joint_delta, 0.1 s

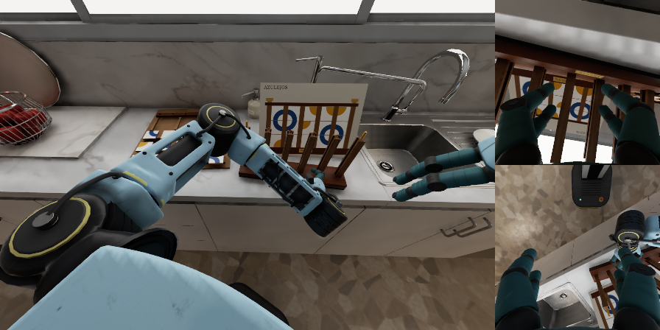R joints -37 135 68 110 -50 94 150, 380 -160 1242, 0 0 -100, 0 100 0, 112, tips 19 -66 131, 19 66 131, -19 66 131, -19 -66 131. L joints 87 11 -113 105 32 -105 47, 514 64 1007, 77 39 -50, -52 84 -16, 66, tips 18 41 131, 19 -41 131, -19 -41 131, -19 41 131. Torso joints 770. Base. Head 32 49. Camera 121 39 1467, 56 35 -75, 52 -85 0

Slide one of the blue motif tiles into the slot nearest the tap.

R500501500500500500500500i500500500m500500500 L489713593680612520577501t500500500i500499500m500499500r500501500 B500500500
